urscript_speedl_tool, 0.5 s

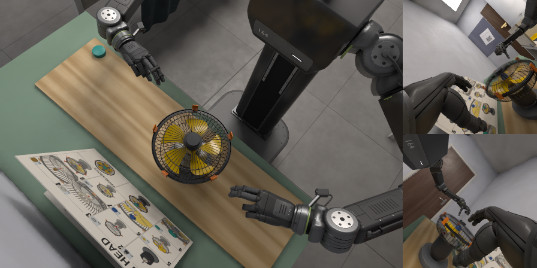R -59 748 471, 47 66 -59, 41 -75 -52, 71, tips 13 -2 105, 20 81 105, 5 81 105, -8 34 55, -18 33 50. L 172 704 130, -54 82 20, 77 57 -29, 69, tips 13 2 104, 20 -80 105, 5 -80 106, -8 -34 55, -18 -33 50. Base. Camera 947, 9 92 38, 100 -10 0

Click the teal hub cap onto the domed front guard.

speedl(in_tool([-0.001, 0.000, -0.001, 0.00, 0.00, 0.00]), a=5) # right
rq_move(31) # right
set_thumb([0.000, 0.000, 0.000]) # right
set_index([0.000, 0.000, 0.000]) # right
set_middle([0.000, 0.000, 0.000]) # right
set_ring([0.000, 0.000, 0.000]) # right
set_little([0.000, 0.000, 0.000]) # right
speedl(in_tool([-0.001, 0.000, 0.001, 0.00, 0.00, 0.00]), a=5) # left
rq_move(34) # left
set_thumb([0.000, 0.000, 0.000]) # left
set_index([0.000, 0.000, 0.000]) # left
set_middle([0.000, 0.000, 0.000]) # left
set_ring([0.000, 0.000, 0.000]) # left
set_little([0.000, 0.000, 0.000]) # left
set_base([0.000, 0.000, 0.000])
